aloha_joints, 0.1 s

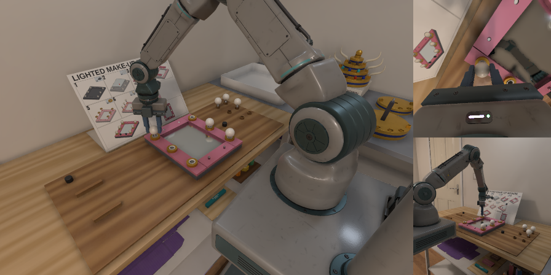R joints 17 48 26 96 -29 42 -103, 605 17 78, 1 1 -100, -80 -59 -1, 34. Torso joints 540. Base. Camera 19 410 534, 52 -62 -59, -77 -64 0
[0.295, 0.843, 0.456, 1.681, -0.500, 0.730, -1.801, 0.31, 0.540, 0.000, 0.000, 0.000]

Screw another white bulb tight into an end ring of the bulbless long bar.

[0.203, 0.818, 0.327, 1.680, -0.367, 0.699, -1.377, 0.28, 0.540, 0.000, 0.000, 0.000]
